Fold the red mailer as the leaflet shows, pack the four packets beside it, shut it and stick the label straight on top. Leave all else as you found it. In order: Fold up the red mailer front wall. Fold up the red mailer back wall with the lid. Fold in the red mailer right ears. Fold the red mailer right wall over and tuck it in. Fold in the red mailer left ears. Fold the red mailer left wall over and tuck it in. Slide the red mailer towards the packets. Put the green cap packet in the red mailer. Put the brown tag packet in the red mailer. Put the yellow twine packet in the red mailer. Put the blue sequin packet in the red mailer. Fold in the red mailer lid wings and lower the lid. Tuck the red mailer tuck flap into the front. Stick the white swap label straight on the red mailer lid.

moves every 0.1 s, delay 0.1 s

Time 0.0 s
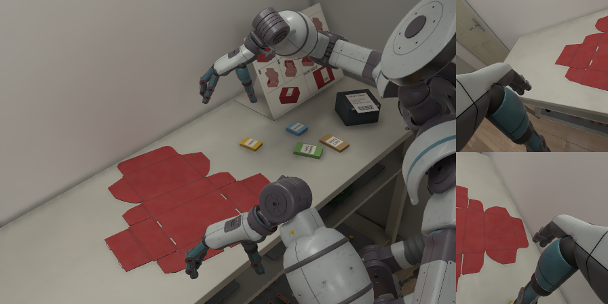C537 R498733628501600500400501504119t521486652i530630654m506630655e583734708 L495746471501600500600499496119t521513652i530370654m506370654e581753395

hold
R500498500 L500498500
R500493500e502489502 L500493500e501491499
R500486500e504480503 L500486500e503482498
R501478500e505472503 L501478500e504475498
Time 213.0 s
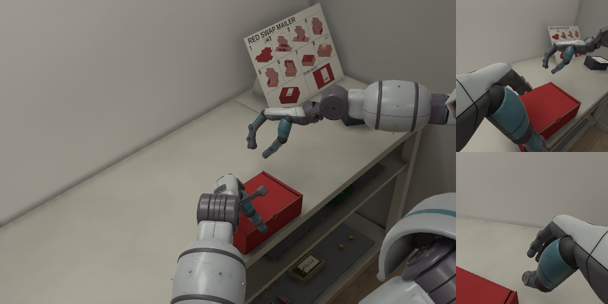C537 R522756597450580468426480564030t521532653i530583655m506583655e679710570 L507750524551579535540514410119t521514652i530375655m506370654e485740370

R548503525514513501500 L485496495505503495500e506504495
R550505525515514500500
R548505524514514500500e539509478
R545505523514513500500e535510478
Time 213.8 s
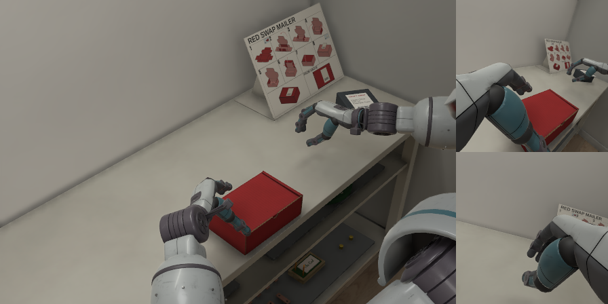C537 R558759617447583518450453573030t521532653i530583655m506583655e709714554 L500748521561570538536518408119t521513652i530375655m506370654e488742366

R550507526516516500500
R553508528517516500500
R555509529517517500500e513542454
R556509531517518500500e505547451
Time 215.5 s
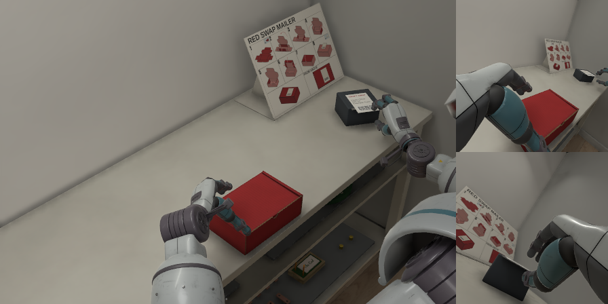C537 R618764651481547586489412546030t521532653i530583655m506583655e711756508 L500748521561570538536518408119t521513652i530375655m506370654e488742367

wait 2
R500500500
hold
R500500501
R497502507
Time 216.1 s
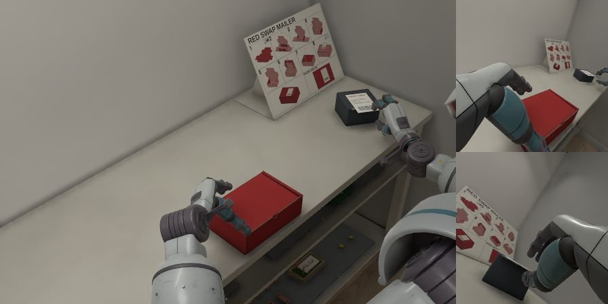C537 R619764651481547586489412546030t521532653i530583655m506583655e711756508 L500748521561570538536518408119t521513652i530375655m506370654e488742367

R495505514
R493506518
R494504519
R494503519
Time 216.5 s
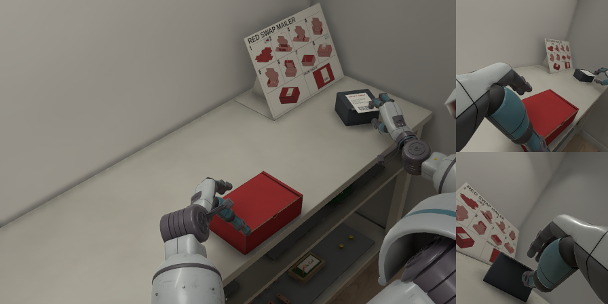C537 R617766657481547586489412546030t521532653i530583655m506583655e707757511 L500748522561570538536518408119t521513652i530375655m506370654e488742367

R495502519
R497501513
hold
hold
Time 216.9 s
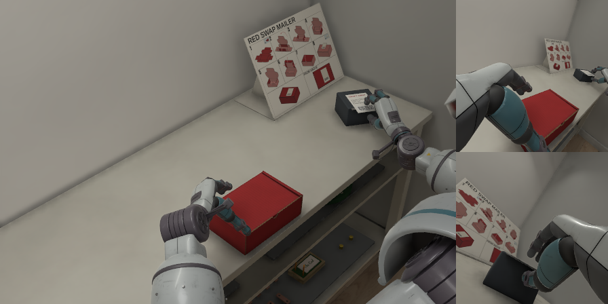C537 R615766663481547586489412546030t521532653i530583655m506583655e702757516 L500748522561570538536518408119t521513652i530375655m506370654e488742367

hold
R500500500
hold
hold
R499500500
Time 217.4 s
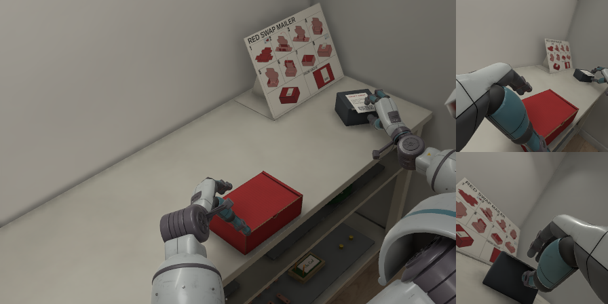C537 R615766663481547586489412546030t521532653i530583655m506583655e702757516 L500748521561570538536518408119t521513652i530375655m506370654e488742367

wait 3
Rt500503500i500497500m500497500
Rt500505500i500495500m500495500
Rt500505500i500495500m500495500
Rt500505500i500495500m500495500
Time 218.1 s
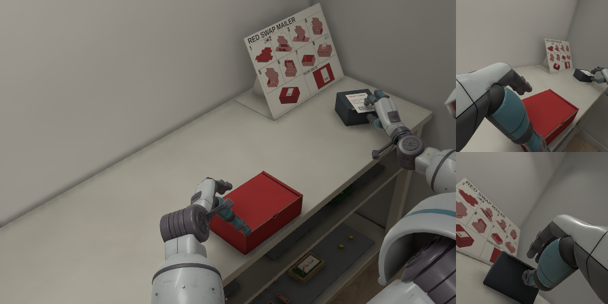C537 R615766663481547586489412546024t521536653i530580655m506580655e702757516 L500748521561570538536518408119t521513652i530375655m506370654e488742367

Rt500505500i500495500m500495500
Rt500504500i500495500m500495500
Rt500505500i500494500m500495500
Rt500505500i500494500m500495500
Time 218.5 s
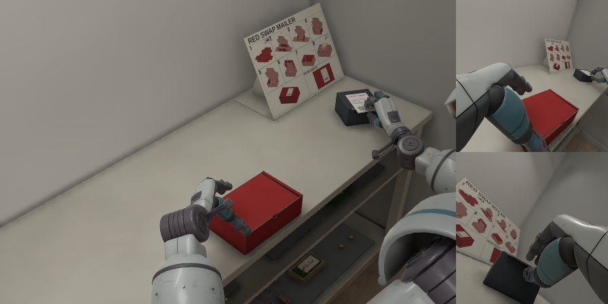C537 R615766663481547586489412546011t522542653i530573655m506573655e702757516 L500748521561570538536518408119t521513652i530375655m506370654e488742367

Rt500505500i500494500m500495500
Rt500505500i500494500m500494500
Rt500505500i500495500m500494500
Rt500501499i500498499m500499499
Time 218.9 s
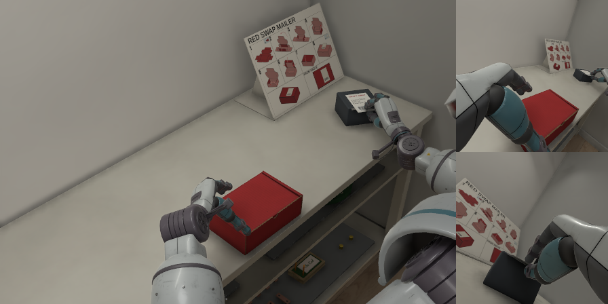C537 R615766663481547586489412546002t522546654i530568655m506568655e702757516 L500748521561570538536518408119t521513652i530375655m506370654e488742367

Rt500506498i500496498m500499499
Rt501512496i500493497m500498498
Rt501515495i499490496m500496498
hold
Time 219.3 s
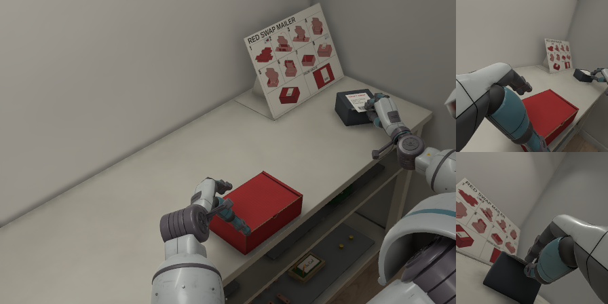C537 R615766663481547586489412546000t522548653i530567655m506568655e702757516 L500748521561570538536518408119t521513652i530375655m506370654e488742367

Ri499489496m500495498
hold
hold
hold
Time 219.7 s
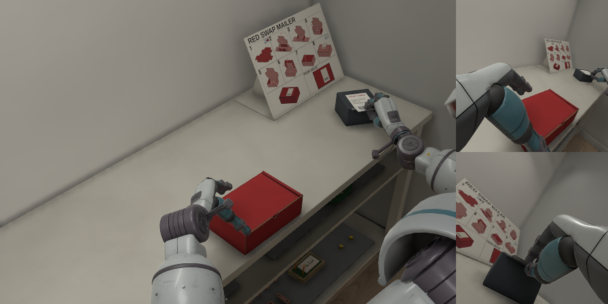C537 R615766663481547586490412545000t521549653i529567655m505567654e701757516 L500748521561570538536518408119t521513652i530375655m506370654e488742367

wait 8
R500499500
R500494500
R499487498e507494504
R496477494500499500500e511491505
R491467488500497500500e516487506
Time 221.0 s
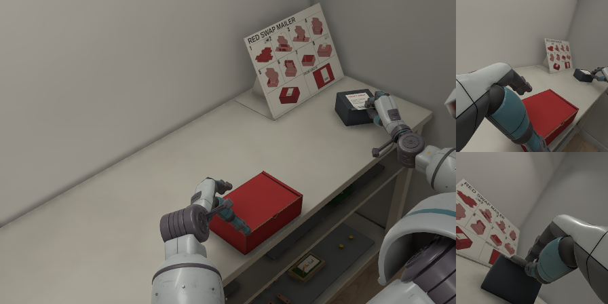C537 R615764663481547586490412546000t521550652i529566655m506566654e702757517 L500748522561570538536518408119t521513652i530375655m506370654e488742367

R484457481500496500500e519483508
R478458475499495501500t501504499i500493498m500500499e519483509
R473468470499494501500e514487506
R470481465500494500500t501506498i500493497e508495501
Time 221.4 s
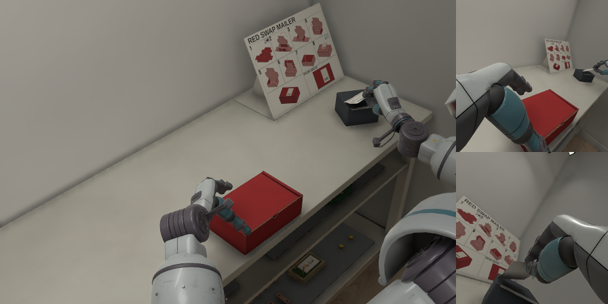C537 R609749656477547585488412545000t521551652i529565654m506564653e709751519 L500748521561570538536518408119t521513652i530375655m506370654e488742367

R466489461500494500500t502505498i500494497m500499500e501501496
R464496459500494501500e497506494
R463498458500494501500t502506498e493509493
R464501458500495501500e492511492
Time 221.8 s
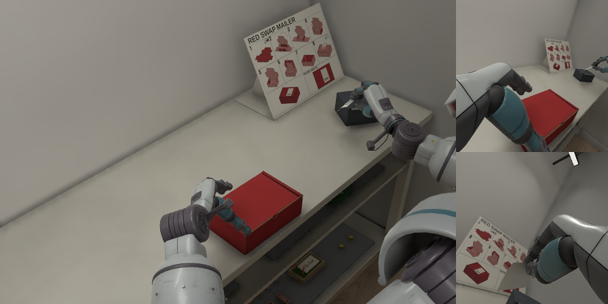C537 R595743641470547583485412545000t521551652i530565654m506564653e711750519 L500748521561570538536518408119t521513652i530375655m506370654e488742367

R463500458499494501500t502507498i499493497e490511493
R463499458499494501500t502508498i499492497e489510494
R463499457500494501500e488511494
R463499458500494500500e486511494
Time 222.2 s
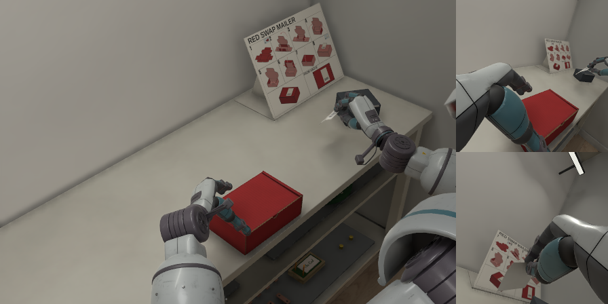C537 R578743621462548579482412544000t521551652i530565654m506564653e706756515 L500748521561570538536518408119t521513652i530375655m506370654e488742367

R463501458500494500500t502509497i500490496m501498499e485512493
R463500458499494501500e483512493
R464501458499494501500e482513493
R464499458500494501500e481513493
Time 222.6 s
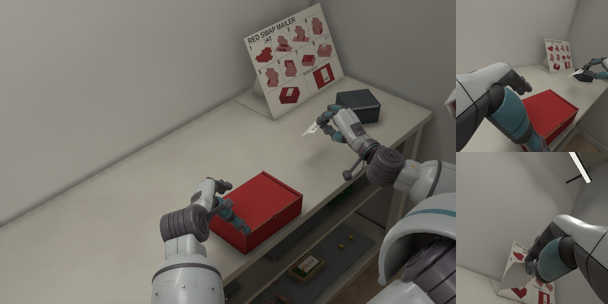C537 R564743606457548577479412543000t521551652i530565654m506564653e700760513 L500748521561570538536518408119t521513652i530375655m506370654e488742367

R464500458500494500500e480513493
R463499458500494501500e478513492
R462500458499494501500e476513491
R462501457499494501500e475513490
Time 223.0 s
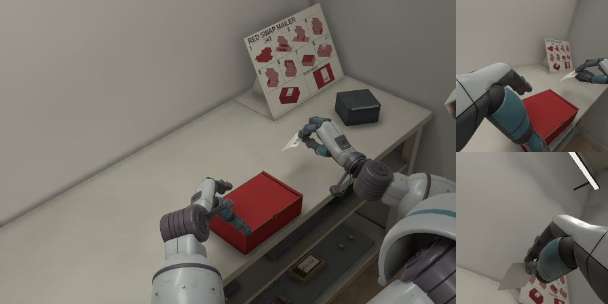C537 R549743589451547573477412541000t521551652i531565654m506564653e692765510 L500748521561570538536518408119t521513652i530375655m506370654e488742367

R463500458499494501500e475513490
R464500458500494500500e475512490
R464499459500494500500e474511490
R464499459500494501500e473511489
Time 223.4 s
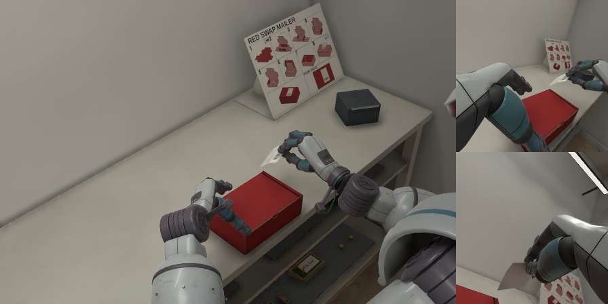C537 R534743572445547569475412540000t521551652i531565654m506564653e681771506 L500748521561570538536518408119t521513652i530375655m506370654e488742367

R464501458499494501500e473511488
R470500465499494501500t503509497
R483499481
hold
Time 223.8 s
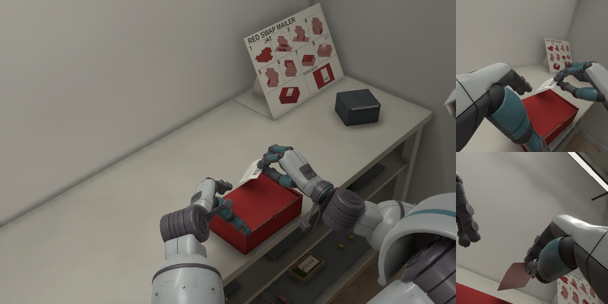C537 R519743555440547564472412539000t521551652i531565654m506564653e670775501 L500748521561570538536518408119t521513652i530375655m506370654e488742367

hold
hold
hold
hold
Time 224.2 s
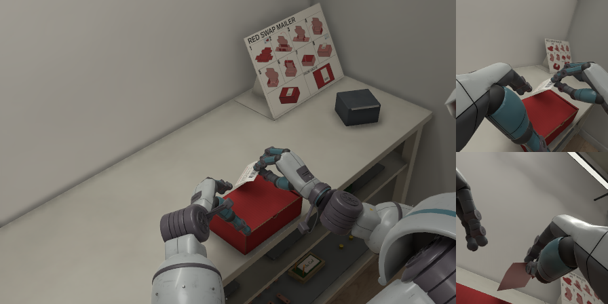C537 R518743554439547563472412539000t522551652i531565654m506564653e669775501 L500748522561570538536518408119t521513652i530375655m506370654e488742367

R501502499497503503500
R502504499493506507500
R502505498491508509500
R502504499491509510500e483510468
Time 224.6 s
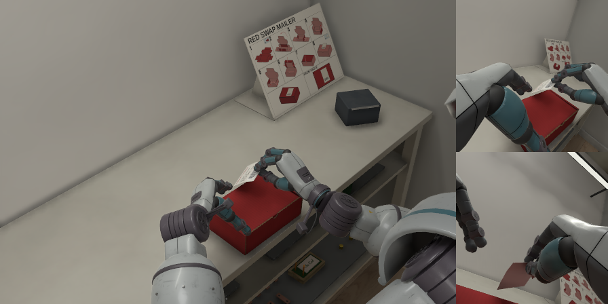C537 R519743554439547563478413543000t522551652i531565654m506564653e667777496 L500748522561570538536518408119t521513652i530375655m506370654e488742367

R502504499491509510500t504509497i499490496m500499500
R502505498491508509500
R502505498491508509500e486505482
R502504499491508509500e489502495
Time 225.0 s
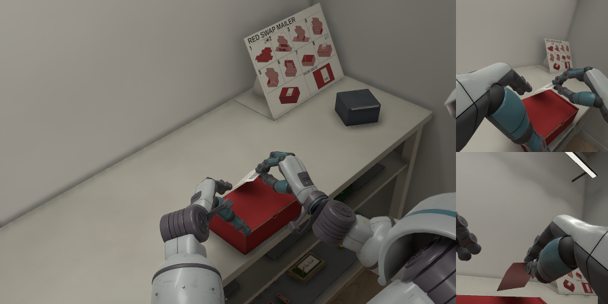C537 R520745553440547564495417556000t522551652i531565654m506564653e661781483 L500748522561570538536518408119t521513652i530375655m506370654e488742367

R501502500494506506500e493500502
hold
hold
hold
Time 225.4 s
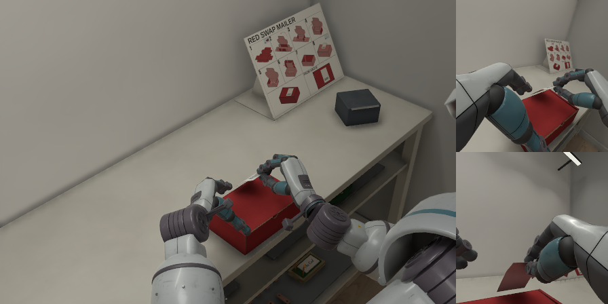C537 R520746553441548565507423563000t522551652i531564654m506564653e658781482 L500748522561570538536518408119t521513652i530375655m506370654e488742367

hold
hold
R505503496
R509506492500499500500
R511509490
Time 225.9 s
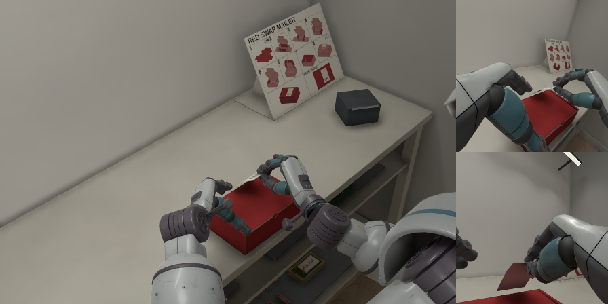C537 R521746553441548565506423563000t522551652i531565654m506564653e658781482 L500748522561570538536518408119t521513652i530375655m506370654e488742367

R510510491 L502500501
R509512491 L510505510
R508513492 L520509520
R507514493 L526512527
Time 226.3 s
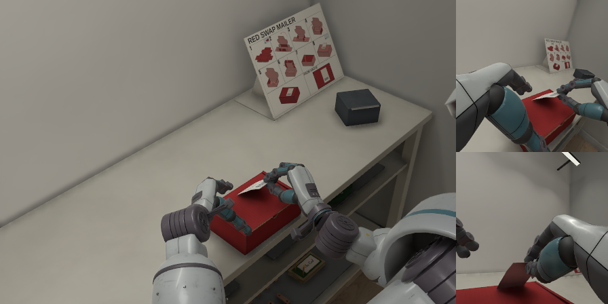C537 R525750549440548564506422563000t522551652i531564654m506564653e664781479 L501748523561570538536518408119t521513652i530375655m506370654e488743368

R506515494 L527512527
R506515494e510499497 L526513526
R505515495 L525515525
R503509497 L522519525
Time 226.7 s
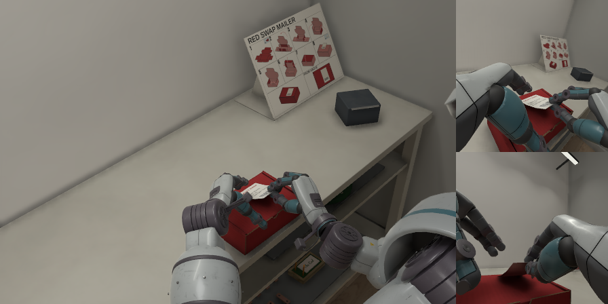C537 R527756546440548564506423563000t522551652i531564654m506564653e669781476 L512754533561570537536518408119t521513652i530375655m506370654e492749378

L518522523
L510521514
L503517506
R500500500 L498514501
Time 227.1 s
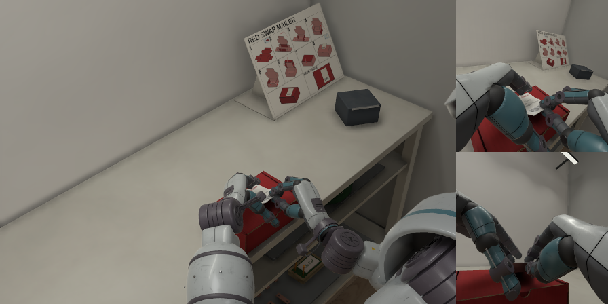C537 R528759545440548564506423563000t522551652i531564654m506564653e670781475 L520761542561570537536518408119t521513652i530375655m506370654e497754386

L498513501
Rt504510497i498489496 L499514501
L499514501
L500511500m498500501
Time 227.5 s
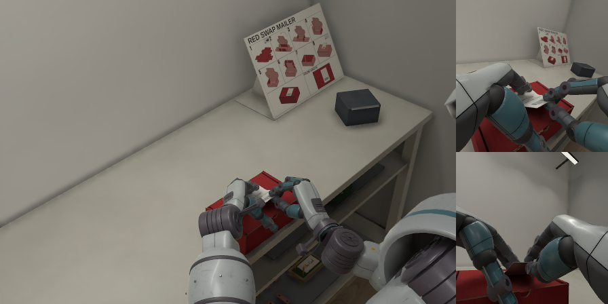C537 R528759545440548564506423563000t522551652i530565654m506564653e670781475 L519766542561570538536519409119t521513652i530375655m508370654e499755385

hold
hold
hold
R499499501503497497500t503505498i500495498 L501507502m495501502
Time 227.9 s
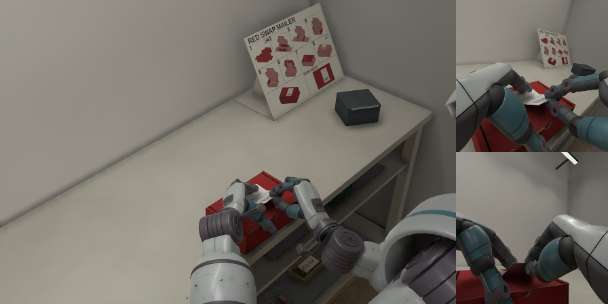C537 R528759545440548564506422563000t521551652i529564654m506564653e670781475 L518768542560570540536521409119t521513652i530375655m511369654e500756384

R499498502507494494500t499500500i500499500m500499500 Lm494501502
R499497502509493491500t500499500i500501500m500501500
R499497502509493491500t500499500m500502500 Lm493501501
R498497502508492491500t500499500i500501500 L501507501m492502501
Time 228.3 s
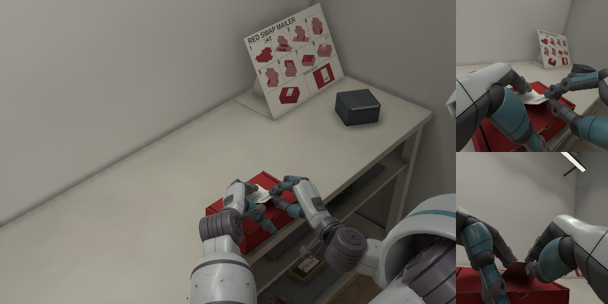C537 R528758545440547564496418557000t521550653i529565655m506564653e674779481 L518768542559569541536522409119t521513652i530375655m510369655e500756384

R498498501508492491500i500502500m500502500e514491528 Lm492502501
R497497501508492491500t501495500i500505500m500506500 Lm491502501
R497497500509493491500t501490500i500510500m500510501 Lm491503501
R497498500509493491500t502484500i500512500m500513501 L500508501m490503501
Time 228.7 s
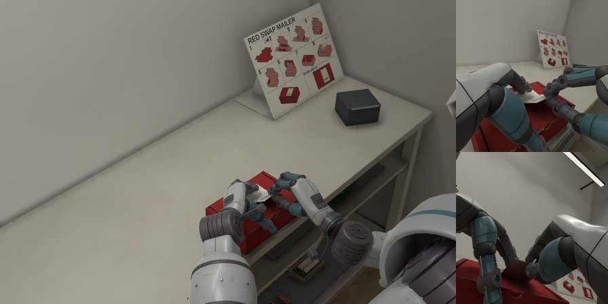C537 R527757546439547564480413545000t520547653i529567655m506567653e679776491 L519767542559569541536522409119t521513652i530375655m509369655e500756384

R497499500508493492500t502484499i501511500m500510501
R497500500505495495500t502487499m500506500 Lm490504501
R498501500
hold
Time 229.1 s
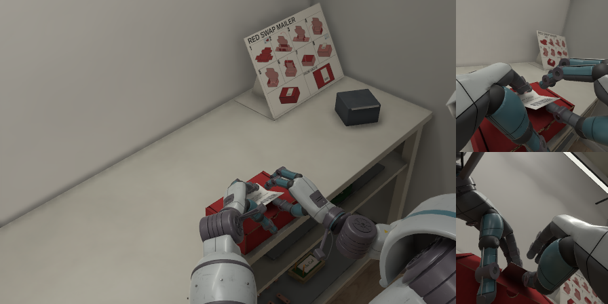C537 R526756545439547564467412533032t521528652i530581654m506580654e683773499 L519767542559569541536523409119t521513652i530375655m506368654e500756384

Rt502501500
Rt502503501 Lm491505501
Rt502504501
Rt501505501 Lm491506501
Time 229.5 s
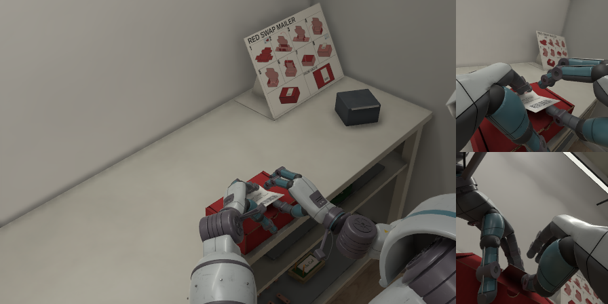C537 R526756545438547564467412533034t521527652i530581655m506581654e683773499 L519767542560569541535523409119t521513652i530375655m506368654e500756385

Rt501505501
Rt501505501
hold
Rt501503500 Lm492507501
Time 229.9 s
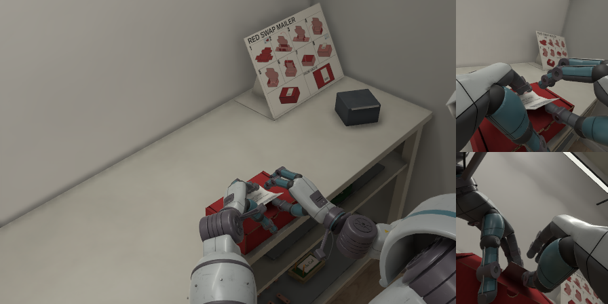C537 R527756545438547564467412533028t522532654i530581655m506581654e683773499 L519767543560569541535523409119t521513652i530375655m506368654e499756385

hold
R500504502498500498500
R501507503497500497500
R501508503494500494500t500500499e500497509
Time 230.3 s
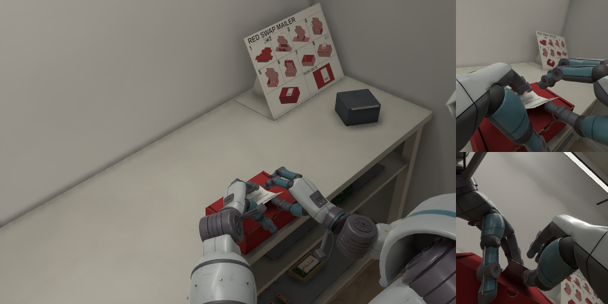C537 R527756545439548563467412534026t522535654i530581655m506581654e683773499 L519767543560569541535523409119t521513652i530375655m506369654e499756385

R499507503491500491500t498500499e497496515 Lm492508501
R498503503489500490500t497499499e493495520
R498501504489500489500
R498501503489500489500t497498500
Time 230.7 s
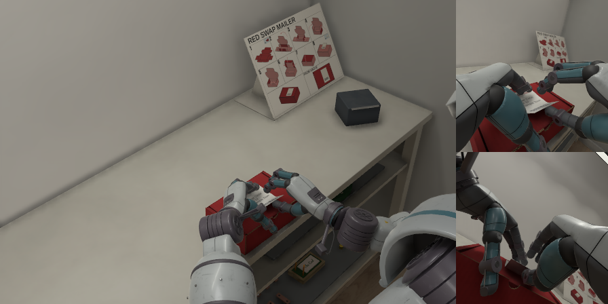C537 R527759546444560557458420543025t524536653i530581655m506581654e682771504 L519767543560569541535523409119t521513652i530375655m505369654e499756385

R498501503488500488500t496498501
R498501503487500487500t498499501 Lm493509501
R497500503487500487500t500501500e479492525
R497501502487500487500
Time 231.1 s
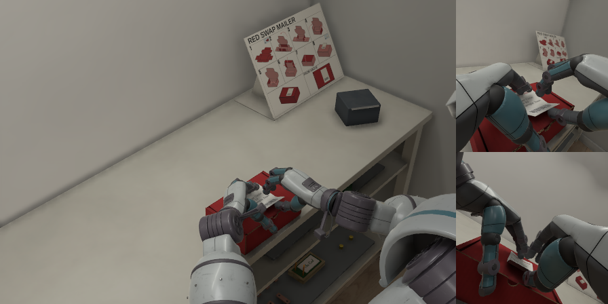C537 R527760546455577546447436555027t520533653i530581655m506581654e676769513 L519767543560569541535523409119t521513652i530375655m505369654e499756385

R497501501487500488500t501501500
R498502501488500488500
R499501501489500489500
R501501500491500491500 Lm493509501
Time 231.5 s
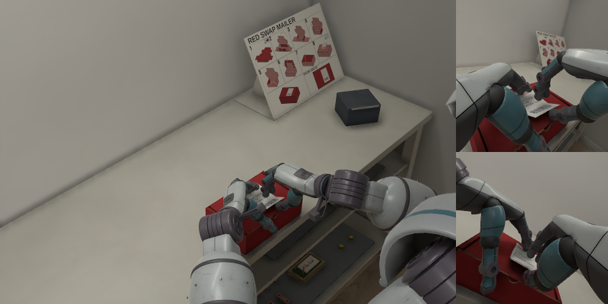C537 R527761546469590532437456564026t521535653i530581655m506581654e668767520 L519767543560569541535523409119t521513652i530375655m506369654e499756385

R502501498493500493500
R505502495495500495500e495498505
R506501494497501497500e499499503
R504501496 Lm493510502
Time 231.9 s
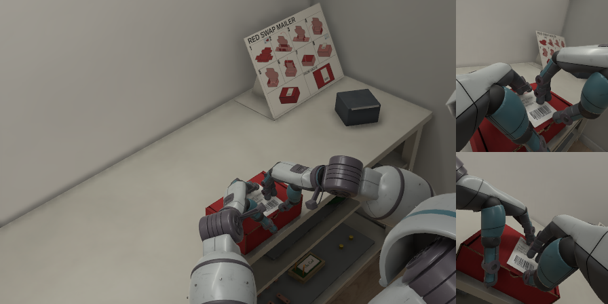C537 R529762544479595522433469568026t521535653i530581655m506581654e663766523 L519767543560569541535523409119t521513652i530375655m506369654e499756385

R501501498
R499501500
hold
hold
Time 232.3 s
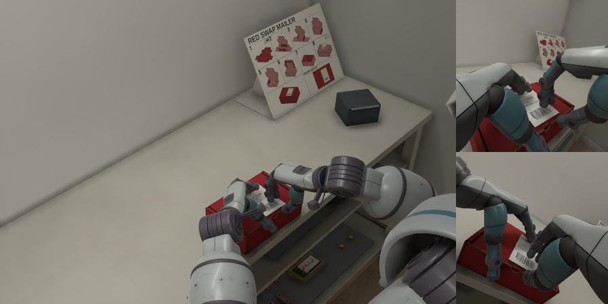C537 R530762543480596521434471569026t521535653i530581655m506581654e663766523 L519767543560569541535523409119t521513652i530375655m506369654e499756385

hold
Lm494510502
R498501501
Lm494511502
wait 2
Rt500503500i500497500m500498500 L499500499
R499500502499500499500i500499500m499500500 L498490499
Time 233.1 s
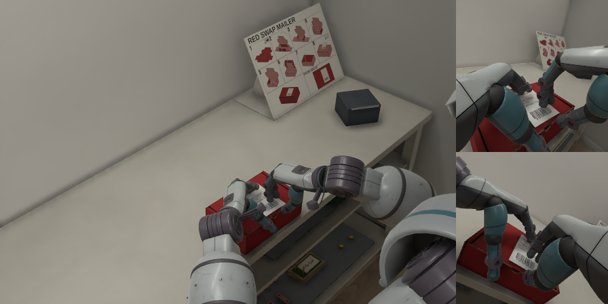C537 R530762543480596521434471569026t521535653i530581655m506581654e663766523 L519767543560569541535523409119t521513652i530375655m506369655e499756385

R496495505495500495500t501507499i500496499m500498500 L498480498
R492490508491500491500t500501500i500499500 L499473494m497505500
R487492513488500488500t500504499i500497500m500499500 L492466483m504494499
R484499516488500488500t499498500i500501500 L484466470m506491499
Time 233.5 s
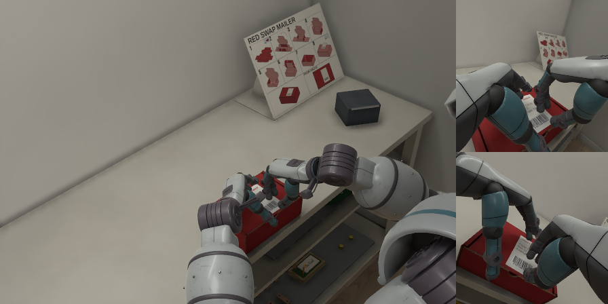C537 R527759546490599511431485571019t522539653i530578654m506579654e652764528 L517756540560570538536519409116t521513652i530375655m500379656e495753384

R486508514490499491500i500500501m500499500 L474474459m506491499
R491513508494500494500i500501500 L469483454
R497516504 L466488452e485474452
R499514501 L465489453
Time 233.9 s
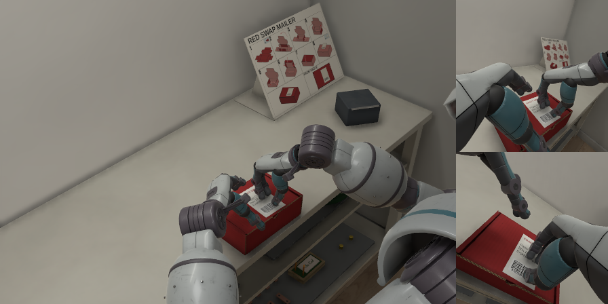C537 R524763549499600501430499572020t521538653i530578655m506578654e645762530 L507749525560570538536518409119t521513652i530375655m506370655e491746372

R500510500 L465490453
R500506500m500501500 L468491456
R499499502t501503500i500499500m500499500 L479495472
R496492504t501507498i500497499m500498499 L491498490
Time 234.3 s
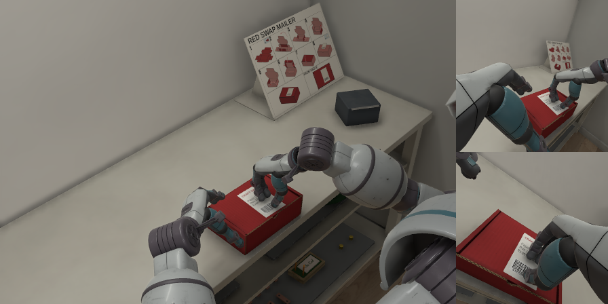C537 R524764550499600502431498572020t521538653i530578654m506578654e645763529 L494744506560570538536519409119t521513652i530375655m506370655e487736353

R492493508t501508498i500495499e491494508
R490500511t500497501i500501501m500501501
R493509507 L500501500
R497512503
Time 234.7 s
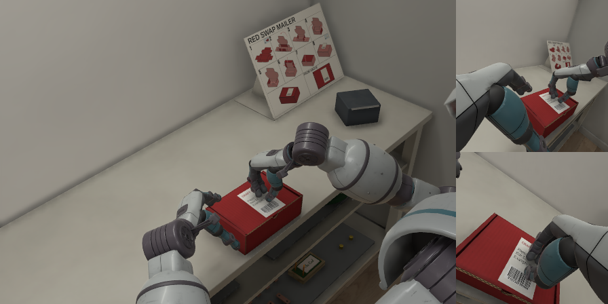C537 R521763553499600502431499572014t522542652i530576654m506577654e642761532 L493744506561570538536518408119t521513652i530375655m506370655e486734351

hold
hold
R500502500i500502500
R500501499i500503500
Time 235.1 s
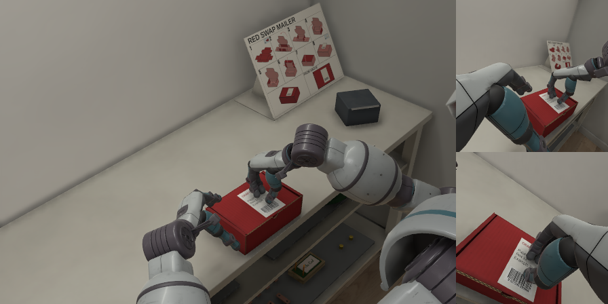C537 R520764553499600502431498572018t522539653i530576654m506578655e642761531 L493744506561570538536518408119t521513652i530375655m506370655e486734351

hold
Rt500498500i500503501
R500500500
hold
